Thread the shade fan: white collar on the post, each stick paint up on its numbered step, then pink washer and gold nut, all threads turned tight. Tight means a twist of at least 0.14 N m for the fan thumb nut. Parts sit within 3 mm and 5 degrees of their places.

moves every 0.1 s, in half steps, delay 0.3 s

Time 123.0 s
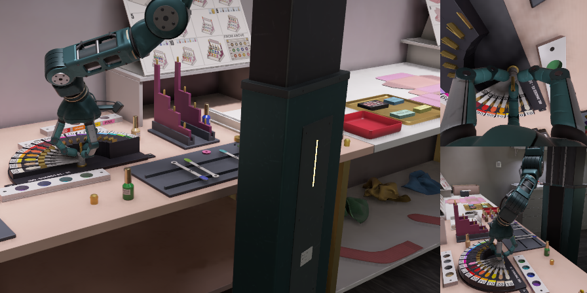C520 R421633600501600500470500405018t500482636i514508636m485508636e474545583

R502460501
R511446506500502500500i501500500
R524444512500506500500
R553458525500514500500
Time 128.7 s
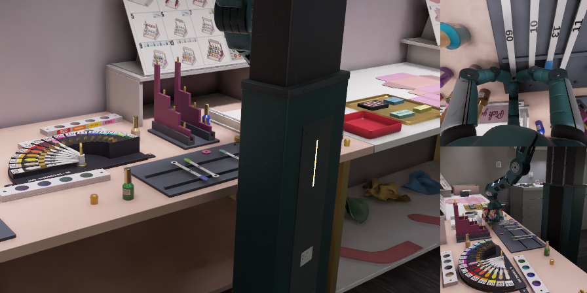C520 R544638662497600498400496492010t500487636i512507636m489507636e511545608

R497478497500502500500
R492468493500506500500
R480470485502518501500
R464480474502530501500
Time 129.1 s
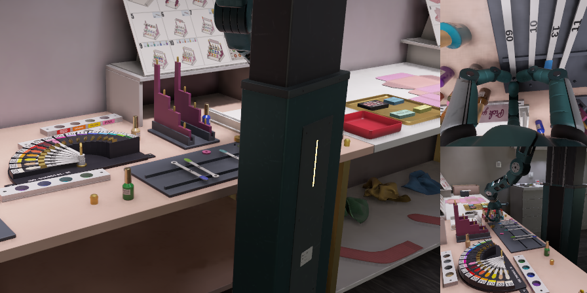C520 R544637662497600498400496492010t500487636i512507636m489507636e511546607

R453490468502536501500
R452496468500538500500
R452498468500540500500
R449498469500540500500
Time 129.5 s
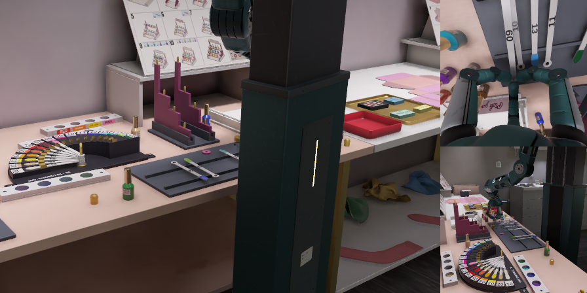C520 R539631658496600500400496507010t500487636i512507636m489507636e507548599

R447498470499540502500
R446498472499540502500i496498497
R446500472499540502500m504498497
R445498476501538503500i495497497
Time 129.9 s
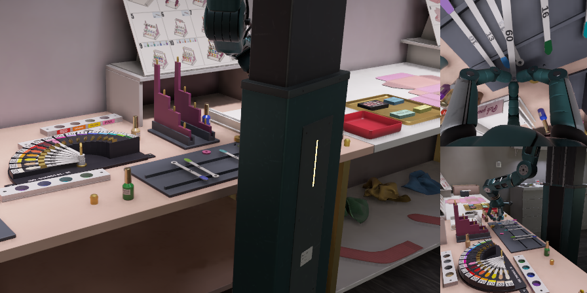C520 R528631651497600501406497535010t500487636i512507636m489507636e504549595

R445500476501538504500
R445502476501540504500
R445504476501540503500
R443504473501540503500
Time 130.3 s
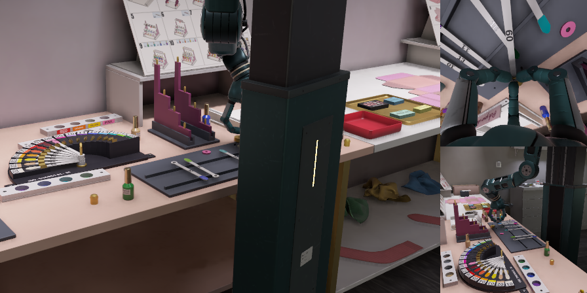C520 R518630646497600503418496557010t500487636i512507636m489507636e503549593

R444506471501540504500
R446506472501540504500
R447506475503540505500
R447504475503538505500
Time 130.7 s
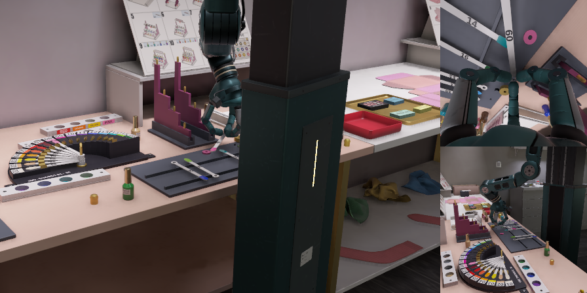C520 R507631641496600505438494578010t500487636i512507636m489507636e502549590

R448500473500538506500
R447496475500540506500
R447492475500540506500
R447488475498540506500
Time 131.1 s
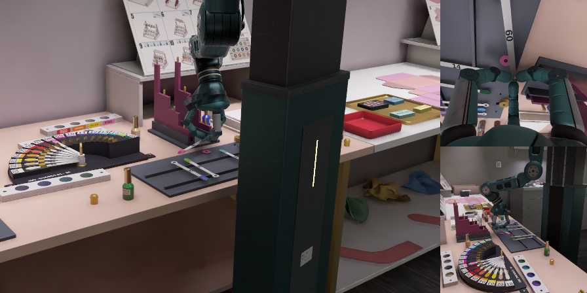C520 R494632635496600508466491594010t500487636i512507636m489507636e501550586

R449482475498540506500
R449478475496540505500
R449476475496540505500
R450474478496538505500
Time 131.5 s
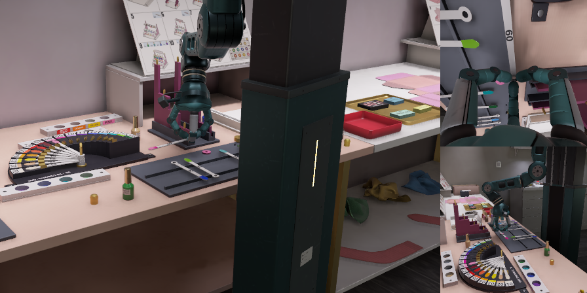C520 R483630630495599509494491599010t500487636i512507636m489507636e502550581

R453472476494538504500
R453472476494540504500
R453474476494540504500
R453476476492540504500
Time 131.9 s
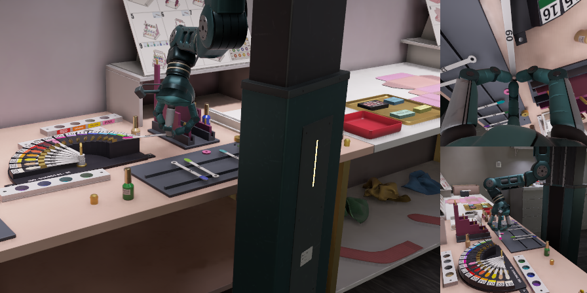C520 R473626625494599508519493598010t500487636i512507636m489507636e504550578

R451478476493540502500
R451484476493540502500
R453490476496538501500
R453496476496538501500
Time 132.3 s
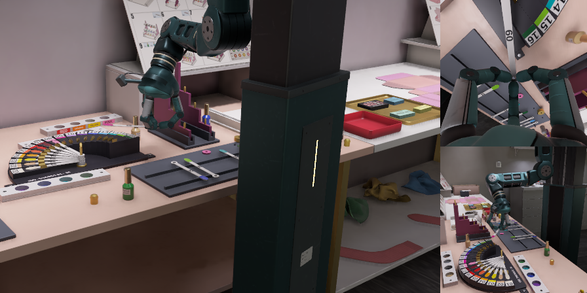C520 R463620620494600506546498589010t500487636i512507636m489507636e506550575

R451500476496540501500
R451504476496540499500
R451506476496540499500
R451506476498540499500
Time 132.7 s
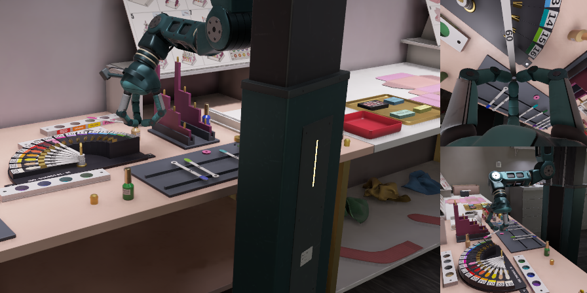C520 R452618614496600503572501570010t500487636i512507636m489507636e509549575

R451504476498540499500
R451502476498540499500
R451502476498540499500i495497496
R451502476498540499500
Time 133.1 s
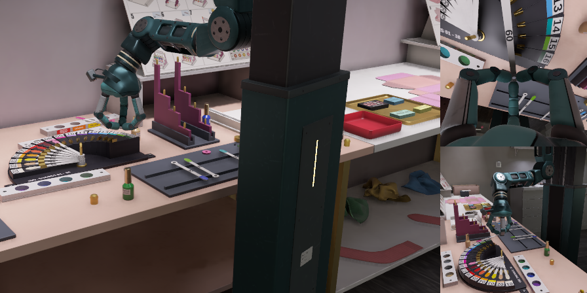C520 R443619610498600502587501549010t500487636i512507636m489507636e509549576

R451502476496538499500
R453502476496536501500
R464504480498530499500
R477504486500520500500
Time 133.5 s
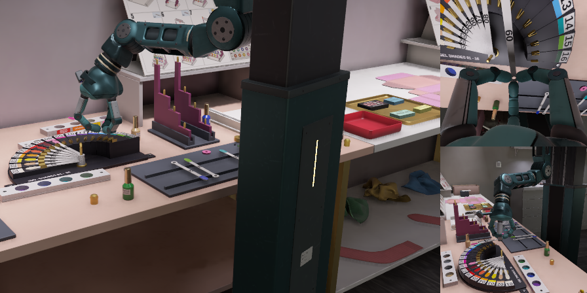C520 R432619605500600502597500522010t500487636i512507636m489507636e508550579

R487502494500510500500
hold
hold
hold
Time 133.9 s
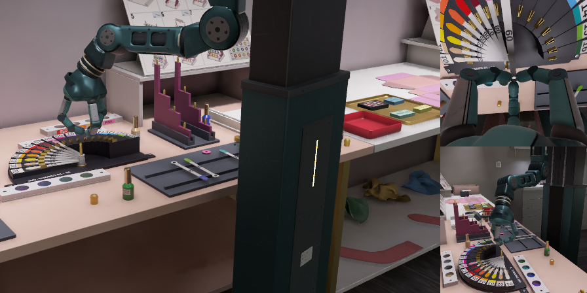C520 R424620601500600500600500501010t500487636i512507636m489507636e504550581

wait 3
R494508498499502502500
R490514499499504502500
R486518498500506500500
R485516500500506500500
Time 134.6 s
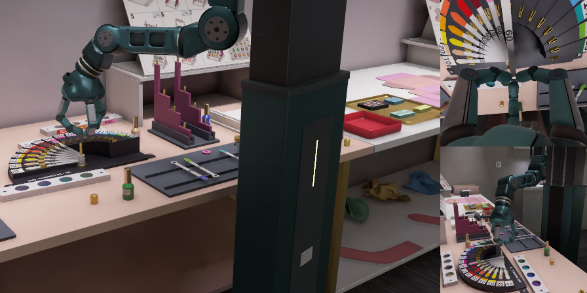C520 R424620601500600500600500500010t500487636i512507636m489507636e503550582

R492516499
R498516499
R500516500
R500516500
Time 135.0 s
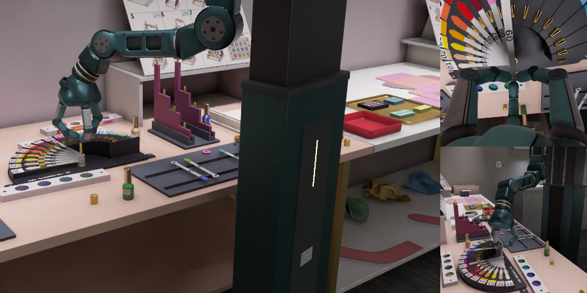C520 R421624601500600500600500496010t500487636i512507636m489507636e501550582

R500518500t500502500i495496495m504497498
R500522500
R500524500
R500522500
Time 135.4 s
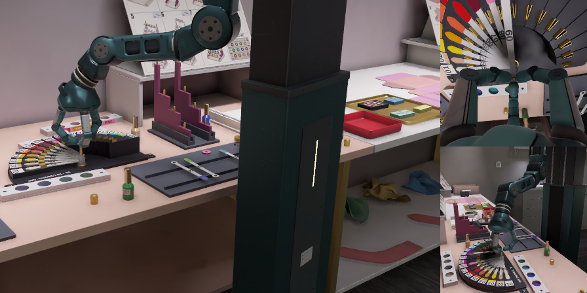C520 R421627600500600500600500496010t500487636i512507636m489507636e499550583

R500516500
R500508500i496497497m502498498
Rt500501499i499499499m501499499
R500502500t500499500i501500500m499500500
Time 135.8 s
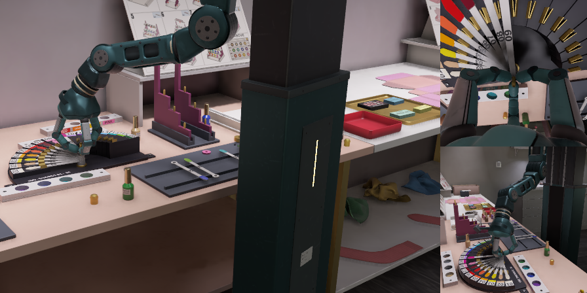C520 R421632600500600500600500496010t500487637i512507636m489506637e498550583

Rt500498500i501501500m499501500
Rt500497500i502501500m498501500
Rt500497500i503502500m497502500
Rt500495500i503502500m496502500
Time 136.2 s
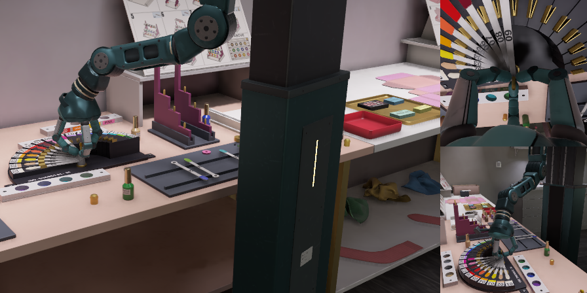C520 R421633600500600500600500496011t500487637i512507636m489507637e498550583

Ri501501500
Rt500498500
hold
Ri501500501
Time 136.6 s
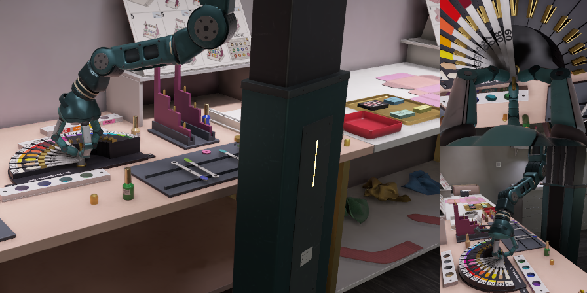C520 R421633600500600500600500496018t500482637i515509636m485508637e498550583

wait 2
R500480500
R502458501
R513446506498504499500
R531444516498506499500
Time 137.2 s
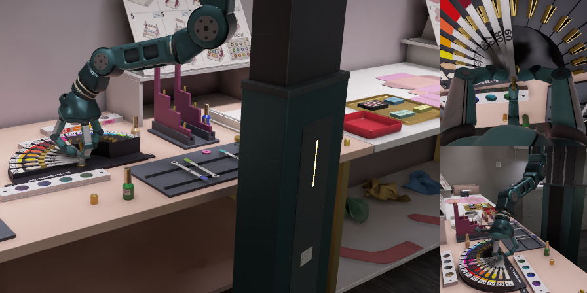C520 R421631600499600500600501496020t500481637i516509637m484509637e498550583

R557460533498512499500
R581480547498516499500
R596496554496520499500
R597502557497520497500
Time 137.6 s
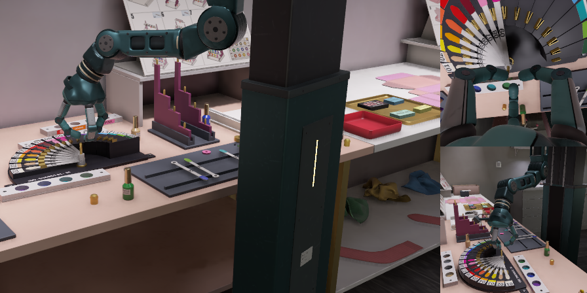C520 R427621604499600499600501492020t500481637i516509637m484509637e506550581

R597508557499520497500
R596510554499520497500
R597510552499520497500
R599510553499520497500
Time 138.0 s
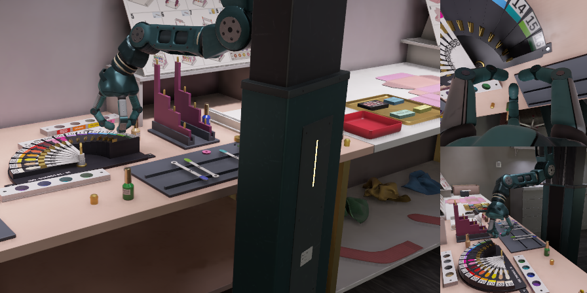C520 R445620614500600496598500479020t500481637i516509637m484509637e513549574

R602510550501520498500
R603510546501522496500
R604510542503522497500
R605510540503522497500
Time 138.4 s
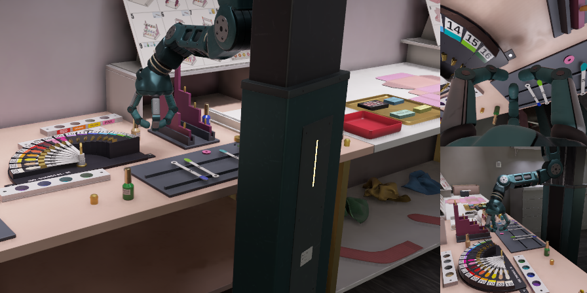C520 R465622624499600495594499465020t500481637i516509637m484509637e512548565

R605510540501522498500
R604512542501522498500
R605514544501520498500
R604516544501520496500
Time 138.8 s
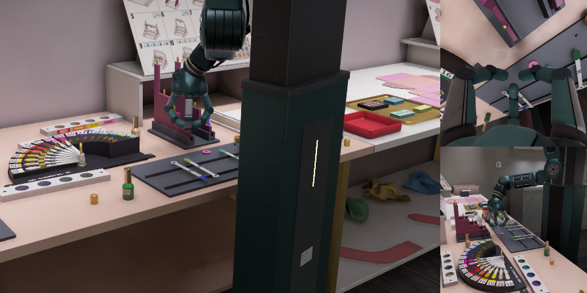C520 R487624633499600497587499451020t500481637i516509637m484509637e503548562

R605518546499522496500
R603520546499522497500
R601520545501522498500
R599518544501522498500
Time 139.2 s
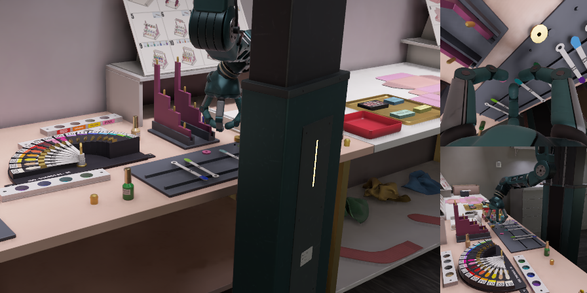C520 R511628643499600497577499436020t500481637i516509637m484509637e499550576

R592516542499520497500
R581514536499516497500
R557510525501512498500
R535506515
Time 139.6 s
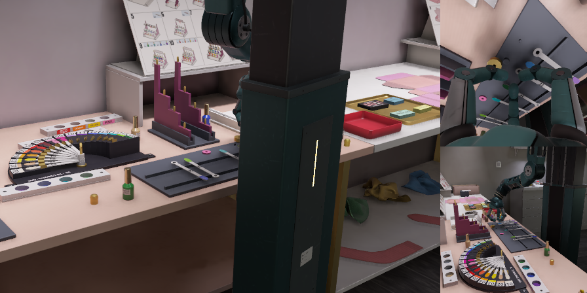C520 R529631651498600497567499426020t500481637i516509637m484509637e505550587

R515502507500504500500
hold
hold
hold
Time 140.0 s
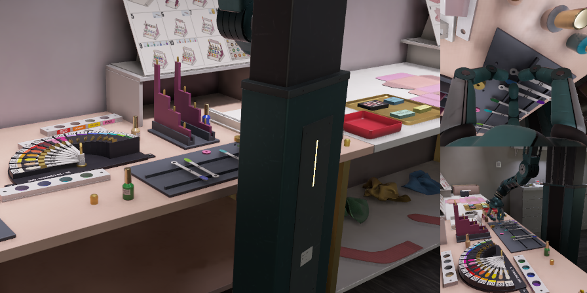C520 R540633656499600497562499422020t500481637i516509637m484509637e513548596

hold
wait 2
R496512499500496500500
R494522498501492498500
R496522499
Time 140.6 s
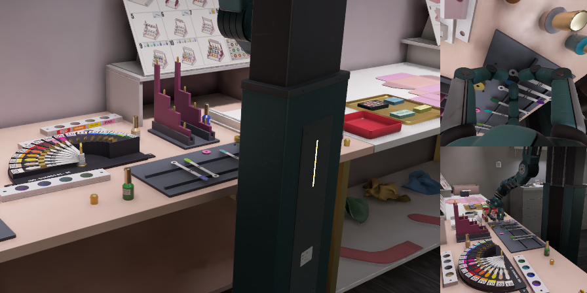C520 R540633656499600497561499421020t500481637i516509637m484509637e514548597

R500516500
R502512501
hold
R501502498
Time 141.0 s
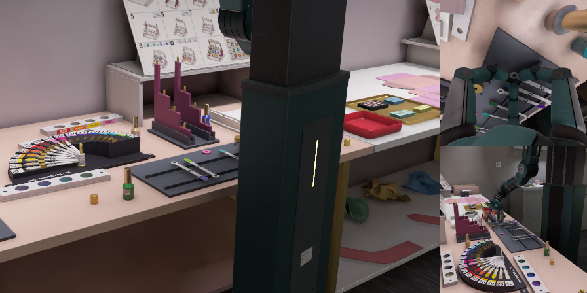C520 R539637655499600497564498423020t500481637i516509637m484509637e515547598

hold
Rt500505500i496497500m505497500
R500502500
Rt500505500i495497500
